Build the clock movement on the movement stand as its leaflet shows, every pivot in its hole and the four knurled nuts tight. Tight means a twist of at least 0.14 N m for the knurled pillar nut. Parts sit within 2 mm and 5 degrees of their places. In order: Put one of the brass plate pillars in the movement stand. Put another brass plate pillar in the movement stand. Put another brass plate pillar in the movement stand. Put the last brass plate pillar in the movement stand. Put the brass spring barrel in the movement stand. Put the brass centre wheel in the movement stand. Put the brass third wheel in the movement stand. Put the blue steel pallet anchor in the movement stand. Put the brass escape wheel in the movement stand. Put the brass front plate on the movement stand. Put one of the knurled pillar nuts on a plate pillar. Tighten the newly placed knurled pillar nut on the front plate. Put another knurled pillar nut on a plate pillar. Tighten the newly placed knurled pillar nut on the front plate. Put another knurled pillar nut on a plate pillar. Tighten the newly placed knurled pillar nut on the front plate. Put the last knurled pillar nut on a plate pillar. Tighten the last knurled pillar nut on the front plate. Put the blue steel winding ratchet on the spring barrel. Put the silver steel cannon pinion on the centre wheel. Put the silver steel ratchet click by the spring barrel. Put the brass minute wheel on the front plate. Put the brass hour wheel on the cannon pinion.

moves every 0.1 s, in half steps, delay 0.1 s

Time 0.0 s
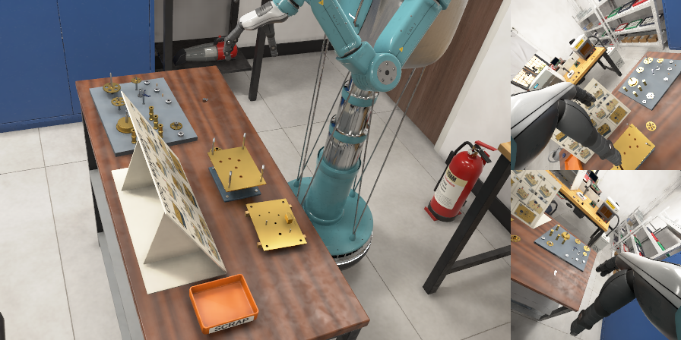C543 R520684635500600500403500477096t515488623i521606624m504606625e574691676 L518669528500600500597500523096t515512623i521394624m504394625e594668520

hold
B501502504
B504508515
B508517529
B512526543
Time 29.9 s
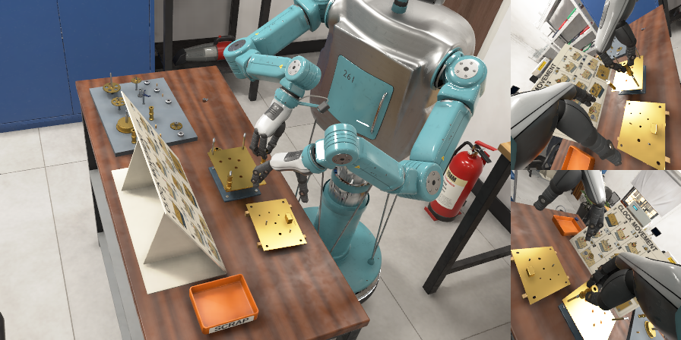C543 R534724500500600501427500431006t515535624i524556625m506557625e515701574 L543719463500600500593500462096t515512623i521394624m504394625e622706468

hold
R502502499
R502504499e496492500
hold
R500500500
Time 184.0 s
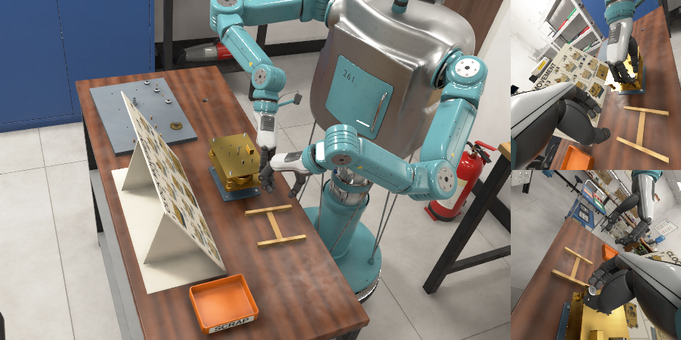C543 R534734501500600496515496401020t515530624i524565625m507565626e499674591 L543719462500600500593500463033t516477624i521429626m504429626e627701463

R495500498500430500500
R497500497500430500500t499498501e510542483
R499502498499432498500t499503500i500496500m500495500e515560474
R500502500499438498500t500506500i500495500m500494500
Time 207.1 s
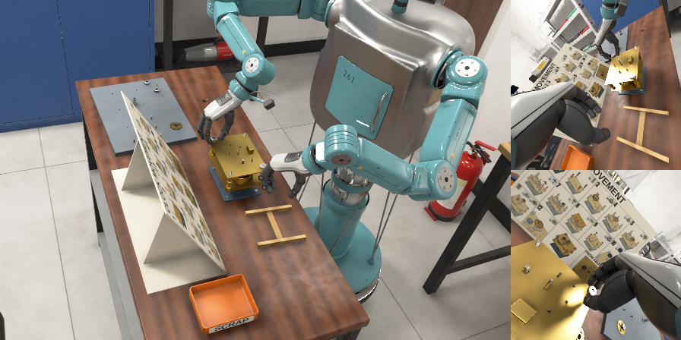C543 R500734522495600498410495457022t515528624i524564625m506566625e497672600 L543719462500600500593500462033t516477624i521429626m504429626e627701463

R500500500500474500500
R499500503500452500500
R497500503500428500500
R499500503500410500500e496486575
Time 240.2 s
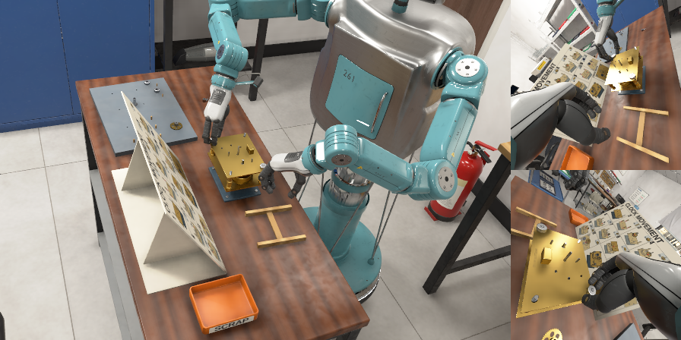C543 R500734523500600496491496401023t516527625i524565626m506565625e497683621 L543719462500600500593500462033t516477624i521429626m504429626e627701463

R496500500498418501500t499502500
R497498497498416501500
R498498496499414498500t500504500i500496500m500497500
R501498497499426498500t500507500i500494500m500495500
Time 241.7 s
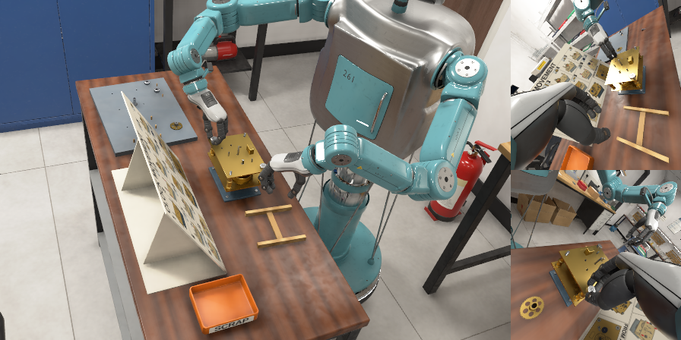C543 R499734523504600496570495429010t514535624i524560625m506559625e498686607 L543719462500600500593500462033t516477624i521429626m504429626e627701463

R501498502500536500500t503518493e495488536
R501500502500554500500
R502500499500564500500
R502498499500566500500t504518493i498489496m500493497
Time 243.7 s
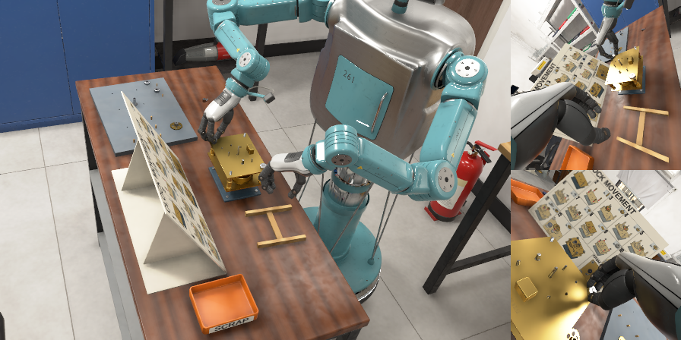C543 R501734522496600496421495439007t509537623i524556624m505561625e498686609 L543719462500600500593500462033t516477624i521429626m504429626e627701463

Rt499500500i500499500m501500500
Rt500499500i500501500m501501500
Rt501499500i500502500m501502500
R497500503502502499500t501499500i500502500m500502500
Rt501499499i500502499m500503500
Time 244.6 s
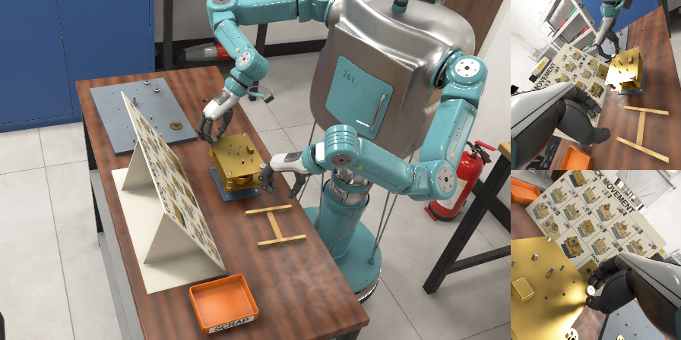C543 R500734523496600497420495440025t513527624i525567625m506567625e498686609 L543719462500600500593500462033t516477624i521429626m504429626e627701463

hold
Rt502500500
hold
hold
Rt501499501
hold
R500502500
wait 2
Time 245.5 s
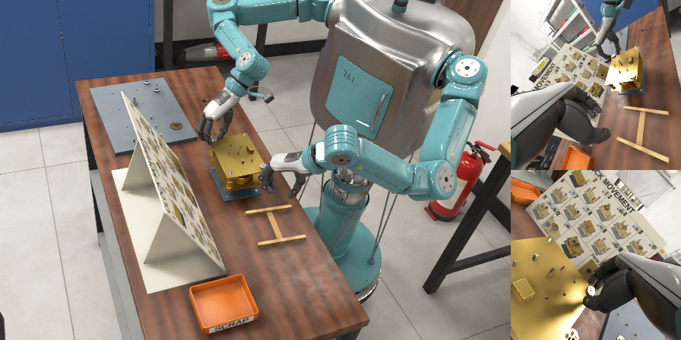C543 R500734523496600497420495440025t515527625i524567625m506567625e498686609 L543719462500600500593500462033t516477624i521429626m504429626e627701463

R500504500500480500500t501499500
R501504502500456500500
R499504503500430500500
R497504503500414500500e498476557
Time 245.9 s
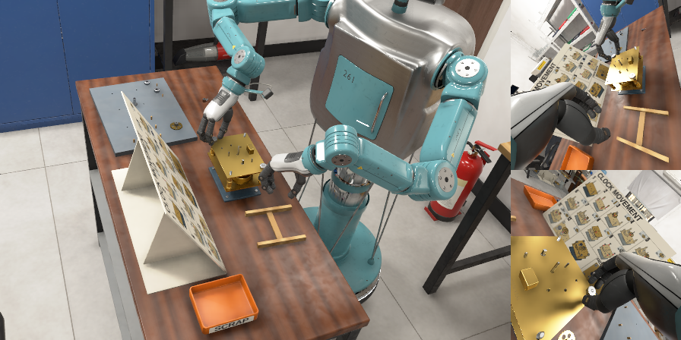C543 R501734522497600496441495419024t517528624i524567625m506567625e497685615 L543719462500600500593500462033t516477624i521429626m504429626e627701463

R495504504500410500500t498497500
R495504504500416500500e498470520
R494504502500420500500
R496500500498422501500t499500500
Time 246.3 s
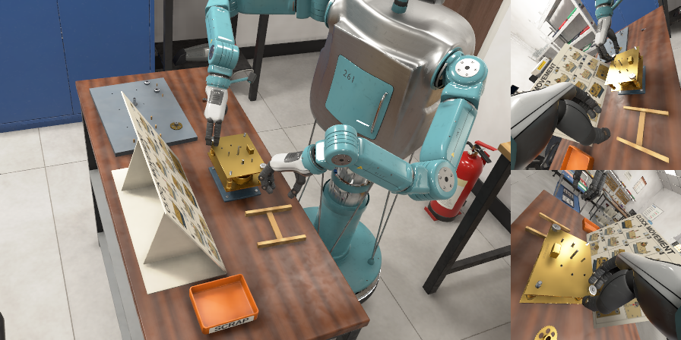C543 R500735523500600496506496400026t515526624i524567625m506567625e496679621 L543719462500600500593500463033t516477624i521429626m504429626e627701463

R497500499497424499500t500502500i500498500m500498500
R497500499497434499500t500508500i500495500m500493500
R499498498498446501500t500510500i500495500m500490500
R501498497500466500500t500504500i500495500m500495500
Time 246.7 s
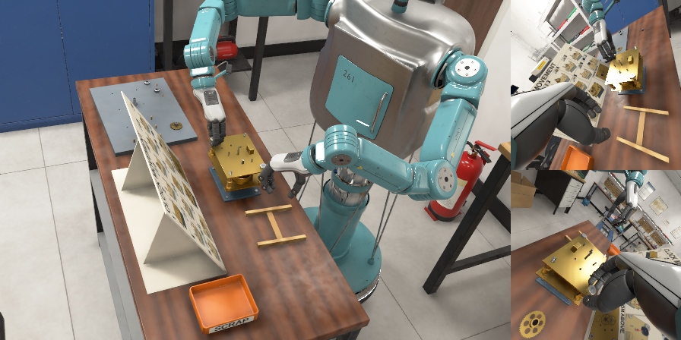C543 R500734523502600495545495411015t515532624i524563626m506561625e497682615 L543719462500600500593500463033t516477624i521429626m504429626e627701463

Rt500504500i500495500m500500499
Rt500503499i500499499m500498499
Rt501510497i499497498m500495498
Rt501515495i499494498m500492498
Rt501518493i498492497m499490496
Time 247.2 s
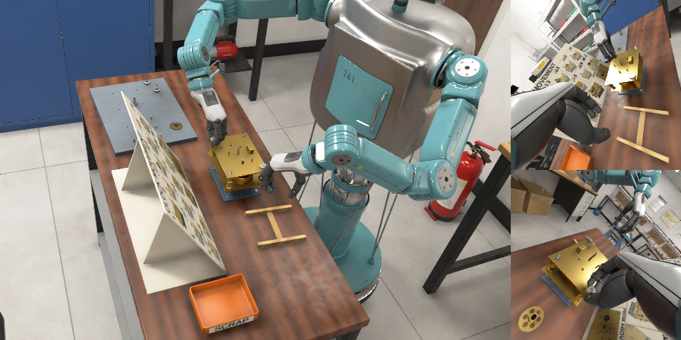C543 R500734523503600496550495414010t516535624i524560625m506559625e497682614 L543719462500600500593500462033t516477624i521429626m504429626e627701463

hold
R500500500500510500500t501518494
R500500500500524500500i499492498m500491496
R500500500500542500500
R500500500500554500500
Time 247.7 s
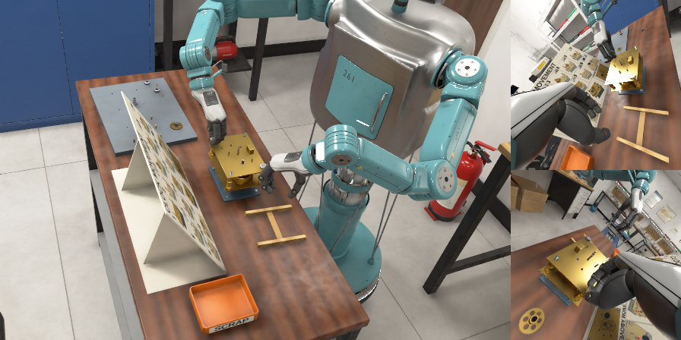C543 R500734523502600495535495407009t514535624i524559625m506559625e497681617 L543719462500600500593500462033t516477624i521429626m504429626e627701463

R500500500500560500500
R500500500500562500500
R500500500500564500500t506517494m500490496
R500500500500564500500t509520492m499488494e499496498
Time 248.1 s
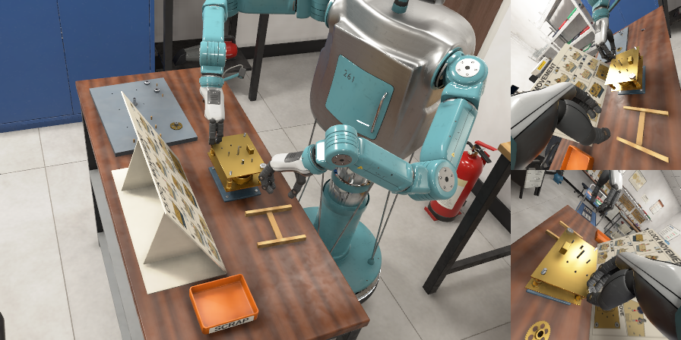C543 R500734523500600495492495400008t509536623i524557625m506560626e497679621 L543719462500600500593500463033t516477624i521429626m504429626e627701463

R497500499500564500500t511522491i498493497m499485493
R497500499500562500500t513525490i497491496m499484492
R504500498498552501500i497487495m500490495
R506498498500538500500t512523490
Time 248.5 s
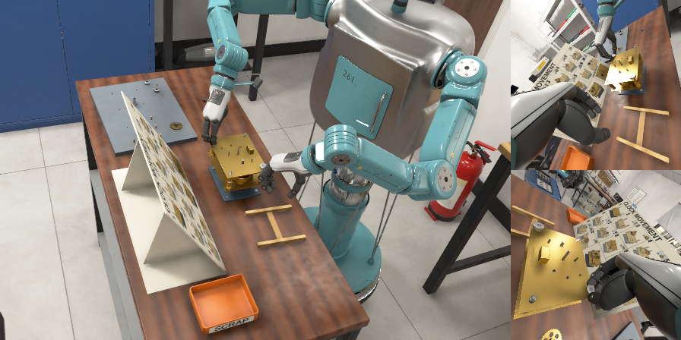C543 R499735523497600496455495411005t510537623i525560625m507556624e496680618 L543719462500600500593500462033t516477624i521429626m504429626e627701463

R504498498500522500500t513523490
hold
Rt514522491i496485494m499495498
hold
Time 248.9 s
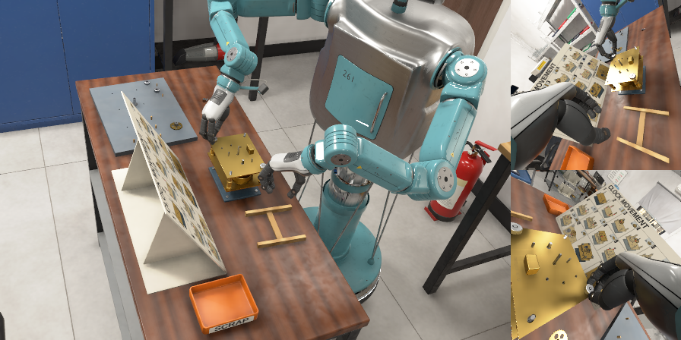C543 R499735523496600496443494418000t510540622i525560625m506549621e497681617 L543719462500600500593500462033t516477624i521429626m504429626e627701463

Rt511516494i496487495m500498499
Rt505506498i499495498m500499499
Rt500499500i501500500m500501500
Rt500499500i501501500m500502500
Rt501499500i500502500m500503500
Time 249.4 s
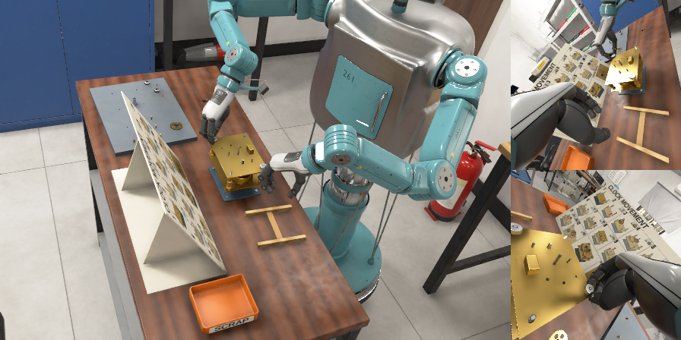C543 R499734523496600496443494418004t508537622i525562626m506550620e497681616 L543719462500600500593500463033t516477624i521429626m504429626e627701463

Rt502499500i500502500m501504501
Rt502495500i500505500m501508502
Rt505491501i499505500m501515504
Rt507489502i499503500m501519505
Rt505493502m500520506
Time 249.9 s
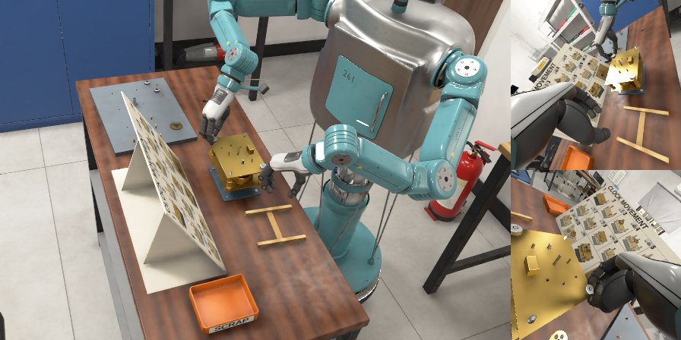C543 R500734523496600495443494418017t512531623i525567626m506559622e497681616 L543719462500600500593500463033t516477624i521429626m504429626e627701463

Rt502498501i499500500m500507502
Rt501499500m500498500
hold
hold
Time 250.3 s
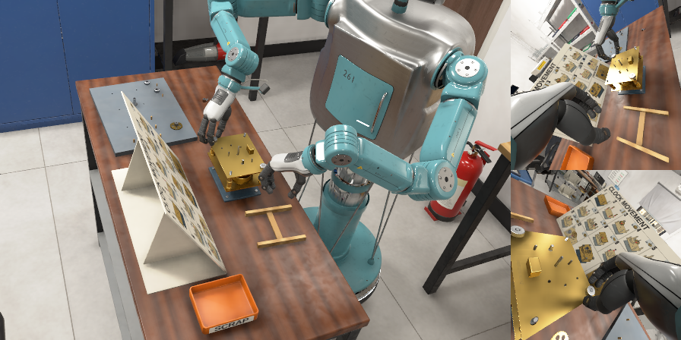C543 R500734523496600496443494418026t515527624i524567626m507569625e497681616 L543719462500600500593500463033t516477624i521429626m504429626e627701463

hold
R498488505t501499501
R490476517t501498501m500501500
R471478546500496500500
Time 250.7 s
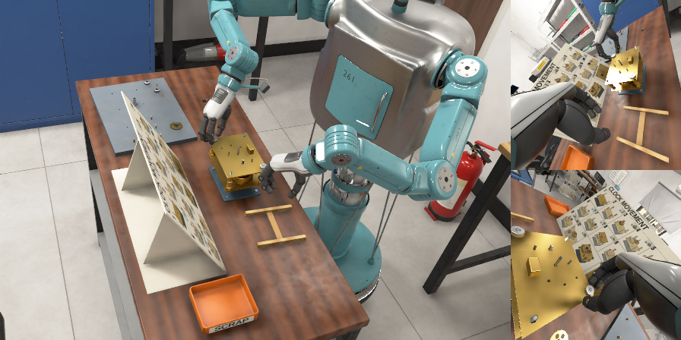C543 R498731525496600496444495418027t516526625i524567626m507568625e496680618 L543719462500600501593500462033t516477624i521429626m504429626e627701463

R455492575499490498500
R444506590499488498500t499500500
R444520594500490500500e525484598
R444526594500490500500
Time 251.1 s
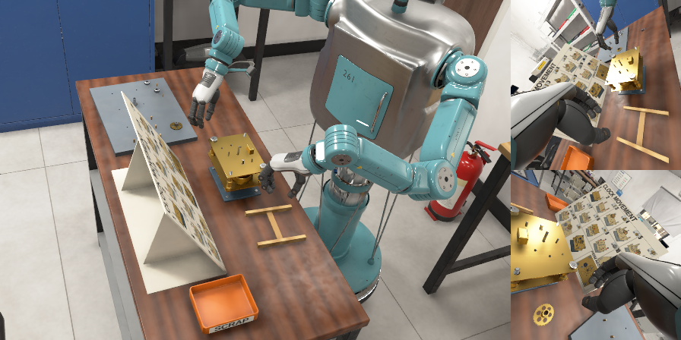C543 R488733542497600495449495414027t515525625i524567626m507568625e500677638 L543719462500600500593500462033t516477624i521429626m504429626e627701463

R441526593500490500500
R442526595502490499500
R442526595502490499500
R443526593500490500500
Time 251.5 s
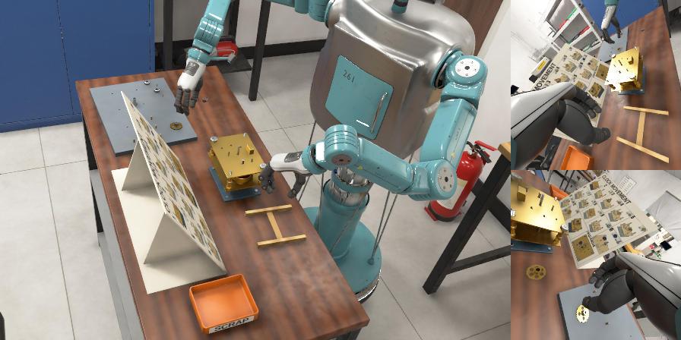C543 R474739564498600495457495410027t515525625i524567626m507568625e507675653 L543719462500600500593500462033t516477624i521429626m504429626e627701463

R443528593500490500500
R441526593500490500500
R441526593501490502500
R443526593501488502500
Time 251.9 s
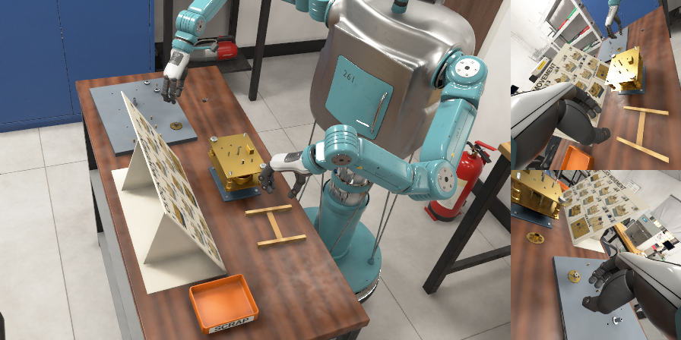C543 R462744584498600495463495407027t515525625i524567626m507568625e512674661 L543719462500600500593500462033t516477624i521429626m504429626e627701463

R443526593500488500500
R445526592500490500500
R450528583500490500500
R464528560501492502500
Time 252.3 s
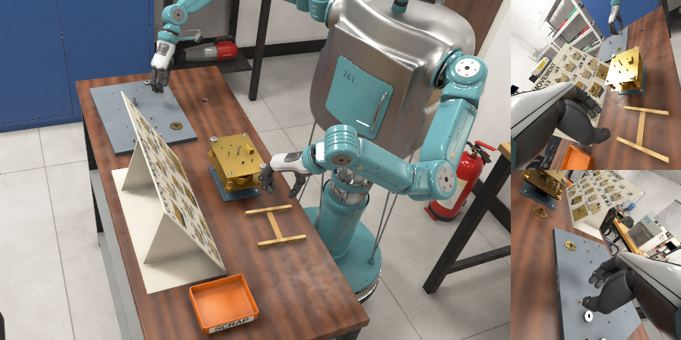C543 R452749600499600495469494405027t515525625i524567626m507568625e512675661 L543719462500600500593500462033t516477624i521429626m504429626e627701463

R479526532
R490516513
R497506503502500499500
hold
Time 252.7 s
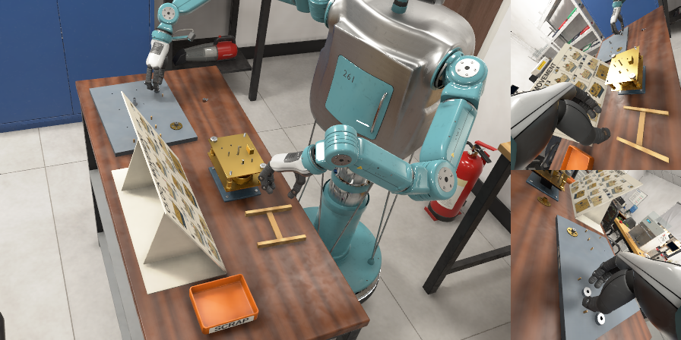C543 R449753605498600495471495404027t515525625i524567626m507568625e511676660 L543719462500600500593500463033t516477624i521429626m504429626e627701463

hold
R501506497
R501512497
R501516497
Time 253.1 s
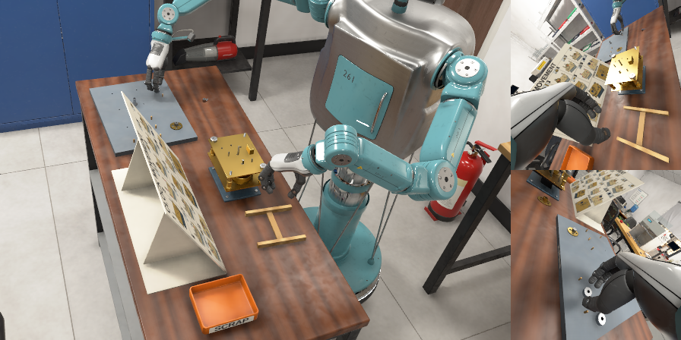C543 R449754604499600495471495404027t515525625i524567626m507568625e511677659 L543719462500600500593500462033t516477624i521429626m504429626e627701463

R500516500
R500512500
R500504500
hold
